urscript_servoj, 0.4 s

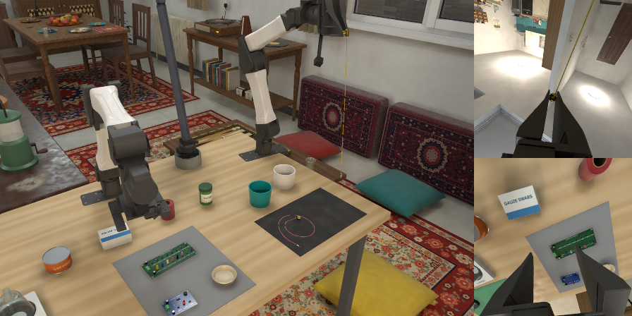R joints 0 26 74 81 89 2, 398 -293 117, -2 2 -100, 3 100 2, 75. L joints -18 -19 78 22 57 4, 409 314 522, 96 -26 13, 26 97 1, 13. Camera 1204 -446 731, -77 42 -49, 48 88 0
servoj([0.0038, 0.4535, 1.2871, 1.4218, 1.5461, 0.0335]) # right
rq_move(0) # right
servoj([-0.3151, -0.3240, 1.3610, 0.3762, 0.9995, 0.0716]) # left
rq_move(212) # left

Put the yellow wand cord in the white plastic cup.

servoj([-0.2026, -0.3789, 1.1860, 0.6084, 1.0962, 0.0570]) # left
rq_move(223) # left
